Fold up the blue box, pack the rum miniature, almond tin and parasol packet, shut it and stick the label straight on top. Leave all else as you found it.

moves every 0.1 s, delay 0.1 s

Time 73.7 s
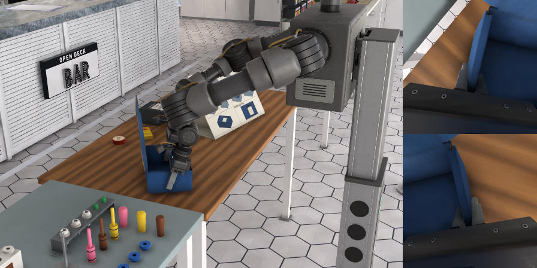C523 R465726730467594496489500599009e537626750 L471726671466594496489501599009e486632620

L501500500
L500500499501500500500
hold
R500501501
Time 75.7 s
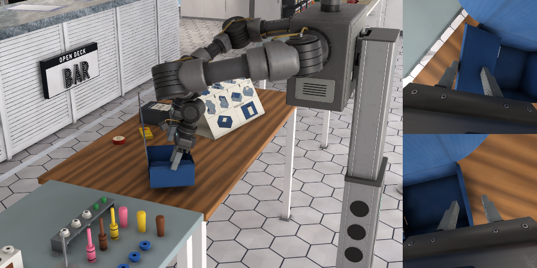C523 R472700736469594489487508599047e539605774 L479700668466594505492491599048e479607616

R528474531491497497500 L534475475509503499500e500485464
R514488515495498498500 L518488487
R504498503498499498503
L499502500500500499500
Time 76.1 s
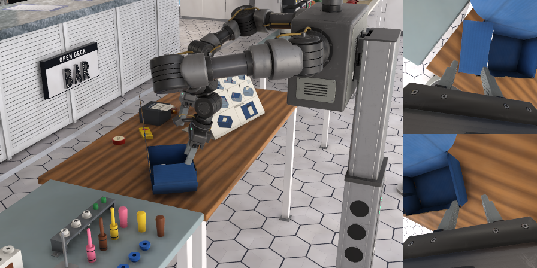C523 R480693744472594480484516597047e546600787 L489693661467593514495484598048e479603607

hold
hold
hold
hold
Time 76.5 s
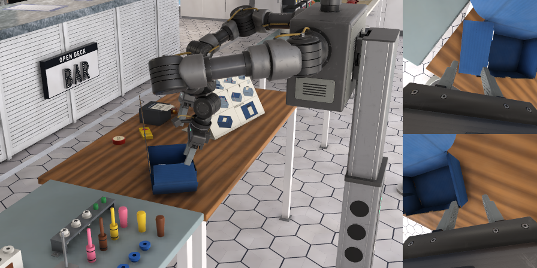C523 R480694744472594480484516597050e546600787 L489693662468594514495483598048e479603606

hold
R485510485504500502496
R471520472509501504491 L499501499501501500508
R469526467510501504500 L494504494509503501500
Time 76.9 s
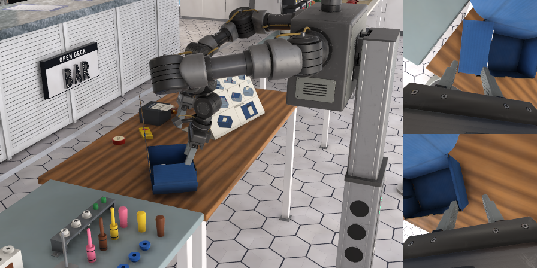C523 R474698739470594485485510598042e541603778 L489693662468594514495483598048e479603606

R474527470509501504492 L488508487517505502514
R483534477507501503500 L484509483521505503500
R492541484 L483507482522505505500
R499545494501500501486 L481505484523506506506
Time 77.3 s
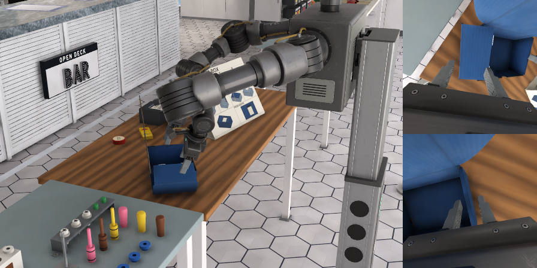C523 R466712729466594495485501599034e535614760 L483698656467586540502458591062e492614570

R501544499 L480505485524506506500
R500537501500500500495 L480509491522506506500
R499527500 L484520505515504505500
R499515499 L489525520508502503500
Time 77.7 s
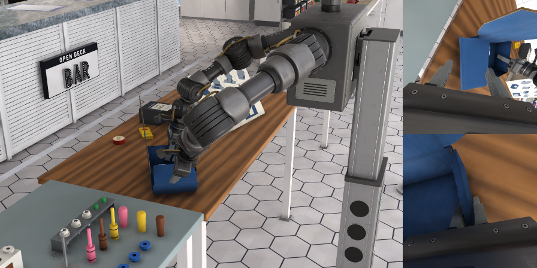C523 R466727728467594494485501599015e537626751 L476702653466569564512436576068e505620555

R500507501 L493519531e486520527
R500505501500500501485 L494511537
L494506539
L499507535498499499500
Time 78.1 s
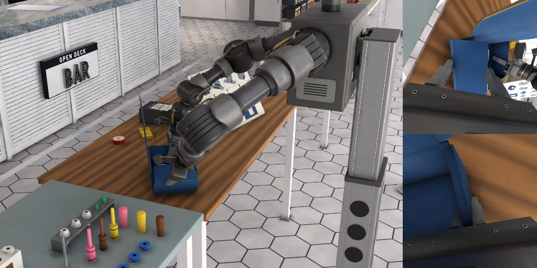C523 R466727729467594495485500599009e537627749 L473708666465567566514434574068e500627566

L507508530496498498500
L509506521491497498500
L506507511486496498500
L500508506484494497494
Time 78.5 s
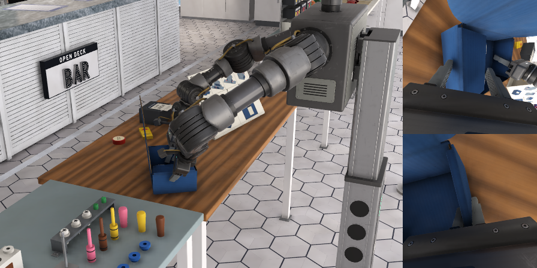C523 R466727729467594495485500599009e537627750 L476711676464575556509443582068e494630578

L497508502483493497500
L497508500481493497491
L497509499480493497500
L496509498481493497491e485493555
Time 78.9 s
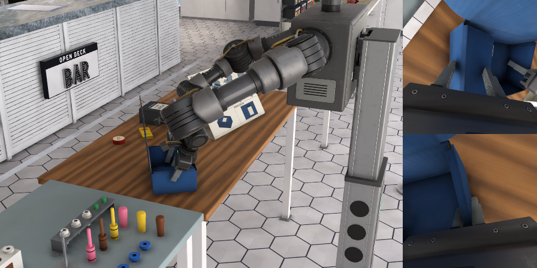C523 R466727729467594495485500599009e537627750 L475715676463588531498466594056e487628596

L497509496481493497500
L497510496481493497490
L498512495481493496500
L498516497484495497497e502502546
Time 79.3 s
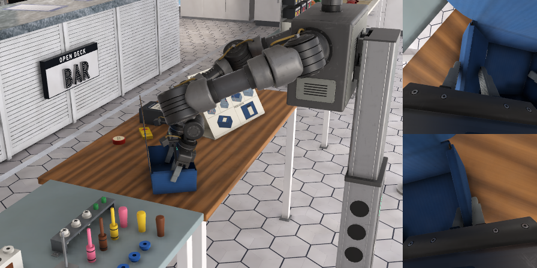C523 R466727729467594496485500599009e537627749 L475718674465594503488492599038e484627618

L499522496491497499500e504506526
L499522495497499500490
L500514493
L500505493501500499489
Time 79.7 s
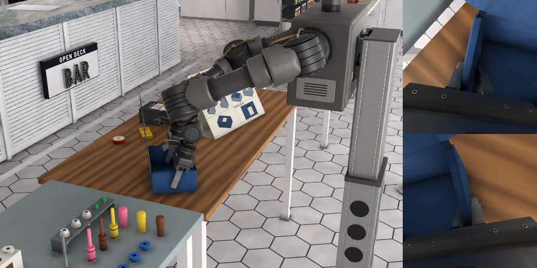C523 R466727729467594496485500599009e537627749 L475725673466594495485500599026e486630624

L501502492
L500501495500500500492
hold
hold
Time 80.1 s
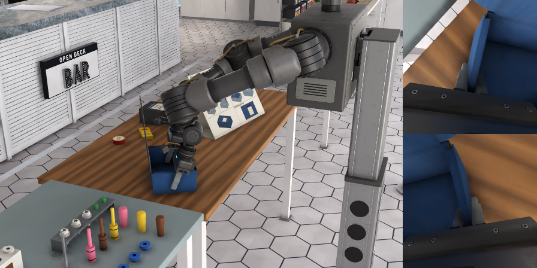C523 R466727729467594495485500599009e537627750 L475726671466594495485500599009e485630622

hold
L499503499
L499509499
L500515499
R499505499 L500520499
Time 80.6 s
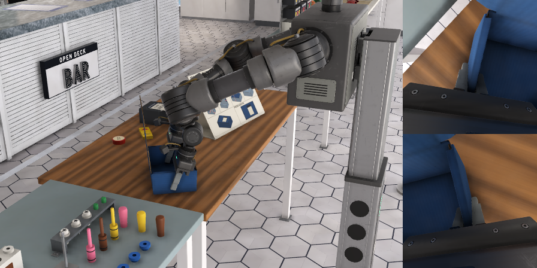C523 R466727729467594495485500599009e537627749 L475727671466594495485500599009e486631622

L500521499
L499519498
hold
hold
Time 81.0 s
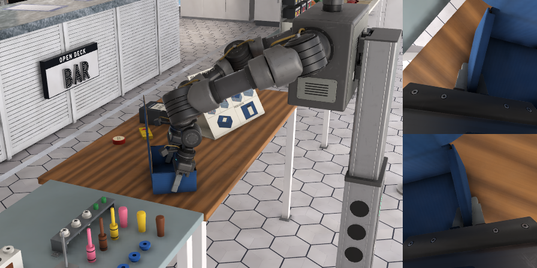C523 R467727729467594496485500599009e537627749 L476728671470595495485500599010e486631622

hold
hold
hold
R498505498499500502510 L496516498499500505508
R498505498499500502509
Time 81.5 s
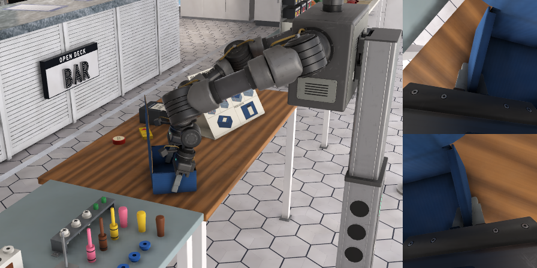C523 R467727729467594496485500599009e537627749 L476728671471595496485500599010e486631622

hold
hold
R498503499500500501512 L496513497499500506513
R498488496 L495503500
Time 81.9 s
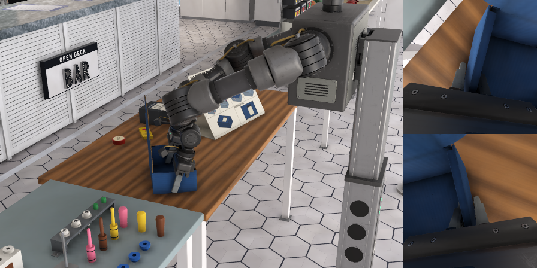C523 R467727729467594495485500599018e537627749 L476729671471596496485499599024e486631621

R499470494500500501525 L495491503498500506514
R500452497499500501500 L494479507
R505445502498500500505 L497473508
R514449515495499499500 L500480505
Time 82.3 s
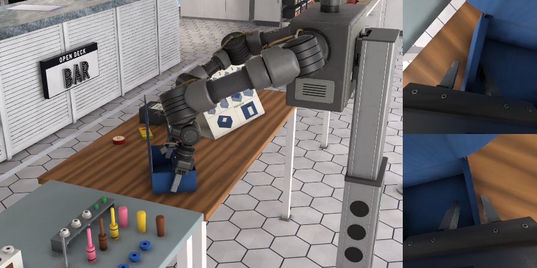C523 R466714727467594494485501599048e535613760 L474723673468595495485500599044e485628623

R524459527492497497500
R530466537490496496500
R529472537490496496500
R520482526493498497500
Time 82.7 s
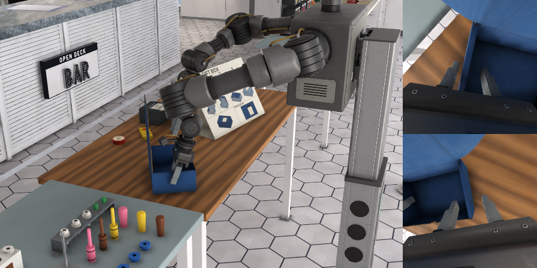C523 R476696738470594483481512598048e544602785 L474720674467594495485500599044e484627624

hold
R502500500
hold
hold
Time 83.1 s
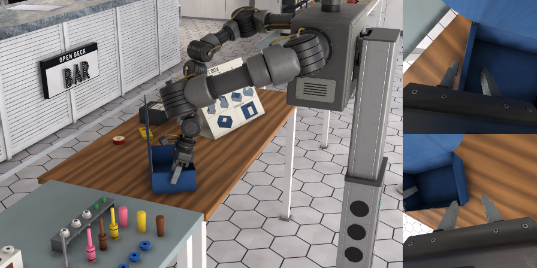C523 R480693742472594478480516597048e546601788 L474720673466594495485500599044e484627624

hold
L501500502
R501500501
hold
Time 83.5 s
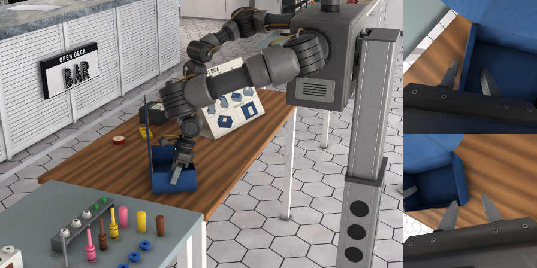C523 R480693743472594478481517597048e546601788 L474720674466594495485500599044e484627624

hold
hold
hold
L503476498e491472505
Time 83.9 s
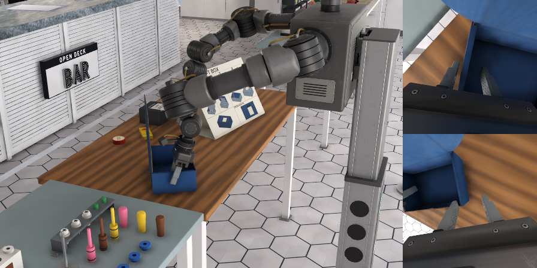C523 R480693743472594478481516597048e546601788 L474720674467594495485500599044e484627624

L507453494502500501504e484444506
L518448487505501501500e483437494
L531459478508502499506e490454479
L539465472510504499500e493463471
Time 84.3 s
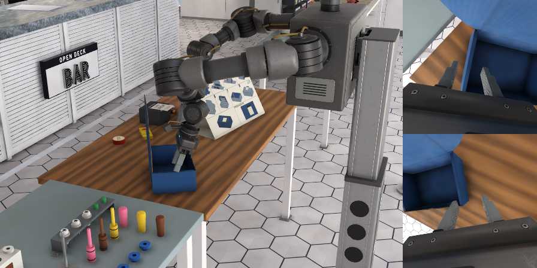C523 R480694743472594478481517597048e546601788 L481702669466594502487493599050e479606622

L540470471510504499500e496473471
L527482482507502499500e499486482
L511492494e500495492
L501499500500500499500
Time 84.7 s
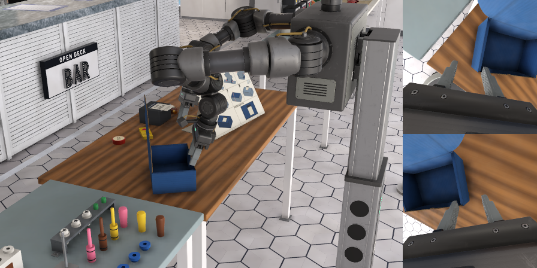C523 R480693743472594479481516597048e546601788 L493693661466593513490483598050e478599614

L500500501
hold
hold
hold
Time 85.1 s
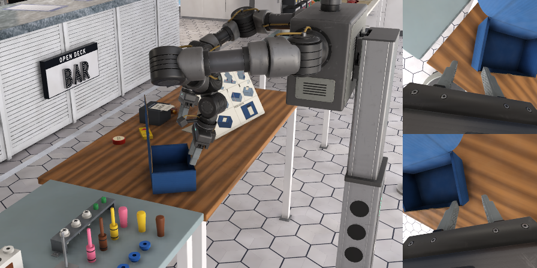C523 R480693743472594478481516597048e546601788 L492693661467594513490483598050e478599614

L500500499
L500500499
hold
hold
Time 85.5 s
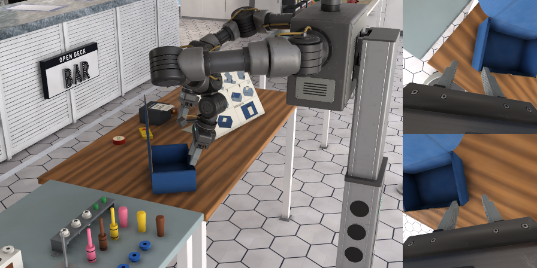C523 R480693743472594478481516597048e546601788 L492693661467594513491483598050e478599613

R507488515 L490499473500496497505
R514476531 L479497447499492494510
R517469538 L474496434499490493500
R516471534 L475496434499490493506
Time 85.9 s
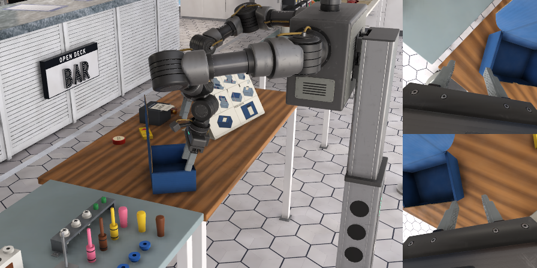C523 R484686753472594479481516597048e553595797 L485692644473596509480486597060e482597588

R510482522 L474496436499490493500e531491428
R504494510 L474496438500491493505e535490437
L474497437500491493500e534491446
L473497435499490493506
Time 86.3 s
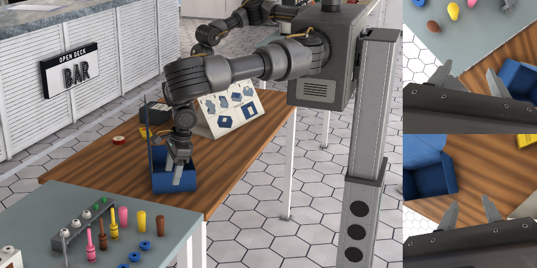C523 R487681759472594478481517597048e557592802 L474691617482598505466489593071e496593560

L474496436499490494500
R500499499 L475496436499490494505
L475496437498490493500
L474496437498490493506e509496492
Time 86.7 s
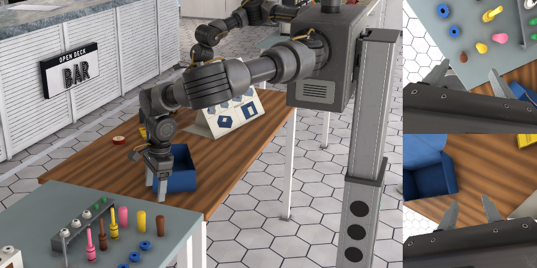C523 R487681759472594478481516597048e557592801 L463689590491600502452494587082e506593548

L474496438499490493500
L475497441499491494500
L485498463499494496500
hold
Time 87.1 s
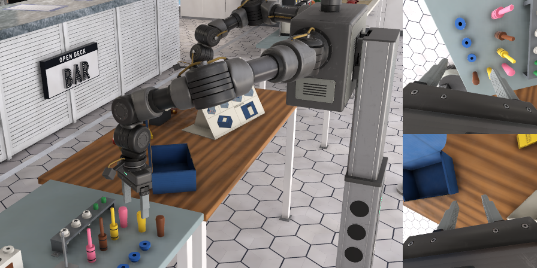C523 R487681759472594479481516597048e557592801 L454688567500600501441499581088e506592548

L500499500
hold
hold
hold
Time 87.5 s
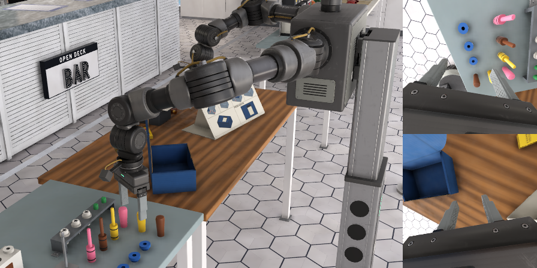C523 R487681759472594478481516597048e557592801 L454688567500600500441500581088e506592549

L499501500
R499499499
R500499499
hold
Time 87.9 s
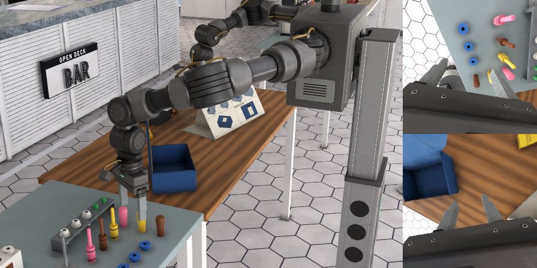C523 R487681758472594478481516597048e556592801 L454688567500600500441500581088e506592549

hold
hold
B500500498
B502500493
B504500483
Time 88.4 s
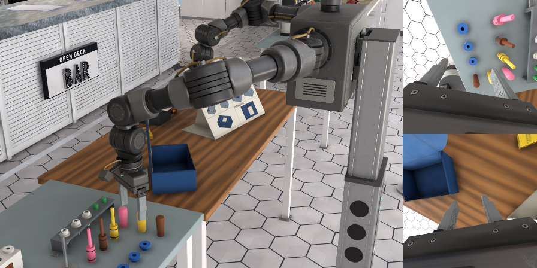C523 R487681759472594479481516597048e557592802 L453688568500600500442500581088e505592550

L500500501 B507500473
R500501503 L499500503 B509500464
L499500503 B511500456
B512499448
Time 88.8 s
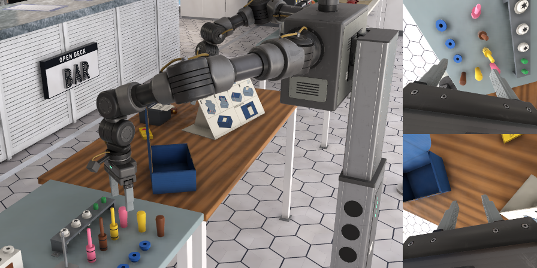C523 R494681773470594482491516598048e568592808 L440688587500600500450500587088e490592563

L500499501 B514499440
R501500501 L500499501 B516499434
L500499502499501500500 B518499430
L500500502 B519499426
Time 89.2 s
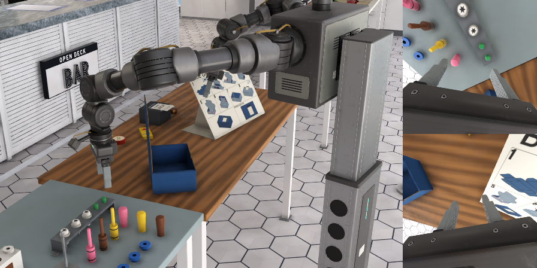C523 R510681798467594488510516598048e589592818 L422688625500600500468500595088e466592592

B519499421
B520498418
R502499500 B520498416
B520498418
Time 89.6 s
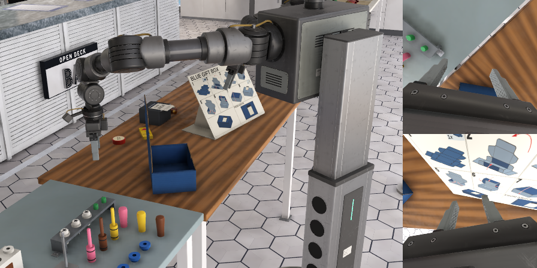C523 R537681824465594496533516593048e619592824 L410688678500600500492500600088e444592635

B520498420
B520498422
B519498424
B517499429
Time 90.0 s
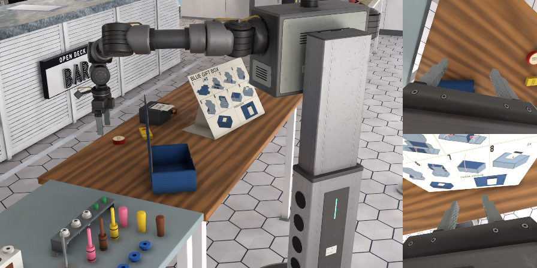C523 R569681842465594504554517582048e648592823 L410688730500600500516500599088e434592681

R500499499 B516499433
B515499438
B513499445
B511499453
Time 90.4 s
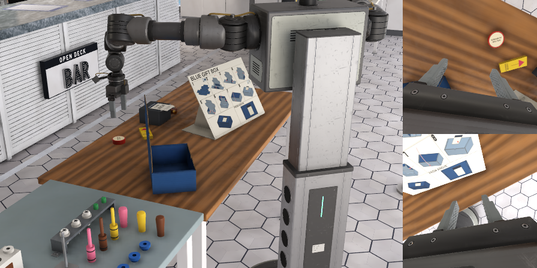C523 R596681851466594511568517571048e670592817 L420688769500600499534501594088e434592717

R499500499 B509499462
L499500497 B507499471
B505499481
R499499499 B503499491
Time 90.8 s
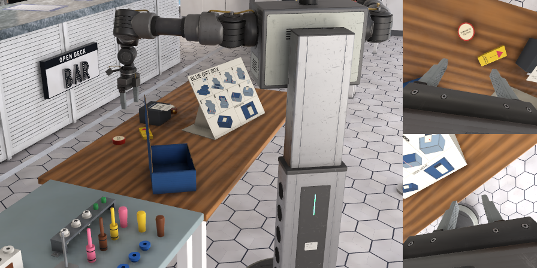C523 R609681853467594514575517565048e681592813 L427688788500600499542501591088e436592734

R498499499 L499500498
hold
hold
hold
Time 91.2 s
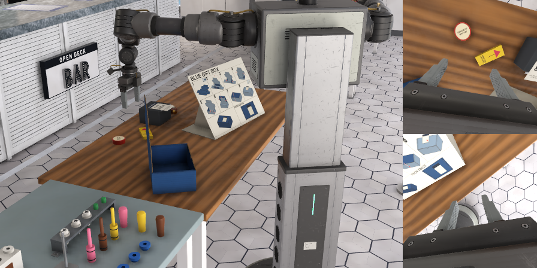C523 R609681853468594514575516564048e681592813 L426688788500600500542500591088e436592734

L501499500500499500500
hold
hold
hold
R523491491504506501507 L485512496500514500500 B500500500
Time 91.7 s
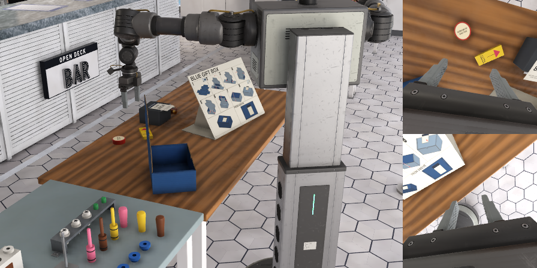C523 R609681853468594514575516564048e681592813 L427688788500600500542500591088e436592734

R546483483507512503512 L470524493500528500500
R558479479509515504500 L463528491501534500500
R558478479509516504515 L466525492501532500500
R557478479508515503500 L477517495501521500500
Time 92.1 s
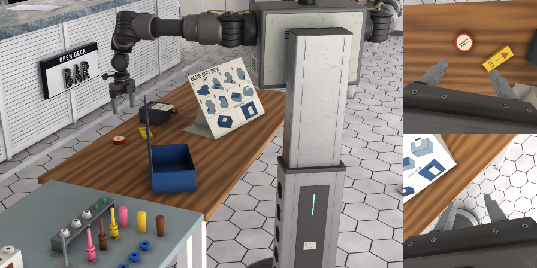C523 R628674846468590529584513552065e707589802 L415697786500600500572500570088e437597739

R555479480508515503505e555491458
R555480480508515503500
R556479479508515503505 L500499500500500501500
R558478479509515504500
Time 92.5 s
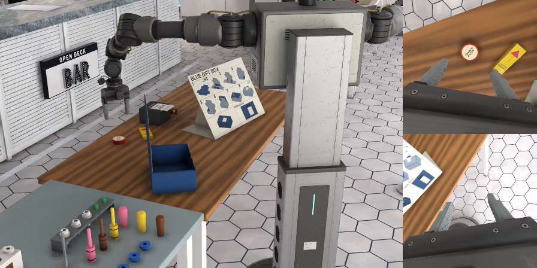C523 R651665838472584546593512534075e729587783 L411701785501600500580499560088e437598739

R559479479509515504505
R558479480508515503500
R552480481508514502500
R533487487505509502500
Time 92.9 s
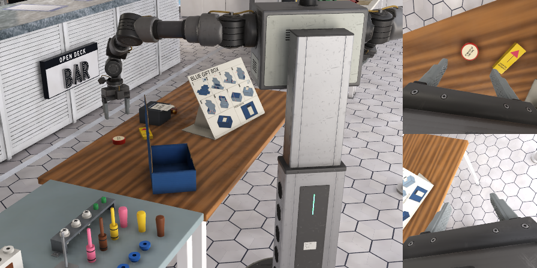C523 R675656829480576562598514515080e745591755 L411700785500600500580500560088e437598739

hold
hold
R499502503500500499500
R500501501
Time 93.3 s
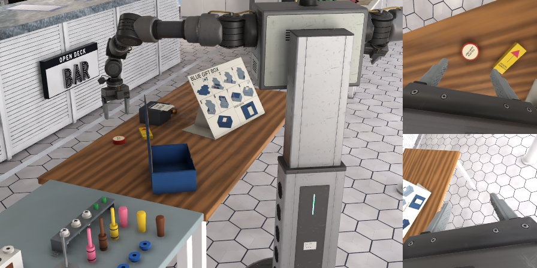C523 R681654827482574565598515510080e747592751 L411701785500600500580500560088e437598739

hold
hold
hold
hold
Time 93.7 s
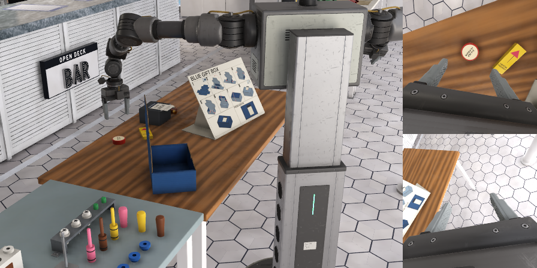C523 R681654826482574565598515510080e747592751 L411700785500600500580500560088e437598739

L501500500
hold
R501499499
hold
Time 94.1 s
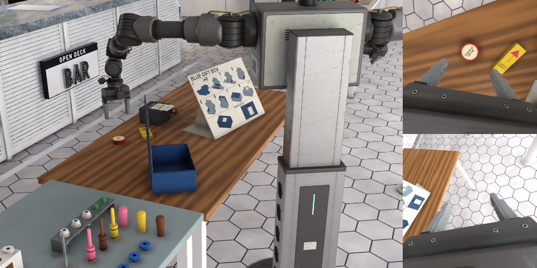C523 R681654827483574565598515510080e747592751 L411701785500600500580500560088e437598739

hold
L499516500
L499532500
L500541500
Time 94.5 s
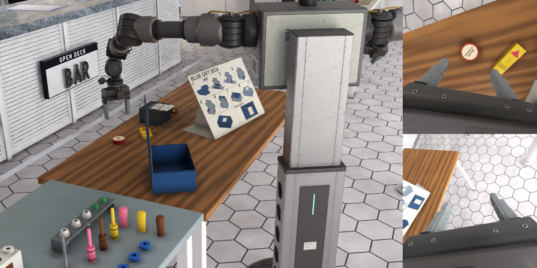C523 R681654826482574565598515510080e747592751 L411705785500600500580500560088e438602741

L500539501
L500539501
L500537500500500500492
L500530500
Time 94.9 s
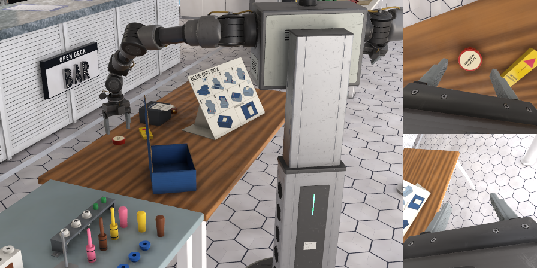C523 R681654827483574565598515510080e747592751 L411722785500600500580500560088e443613748

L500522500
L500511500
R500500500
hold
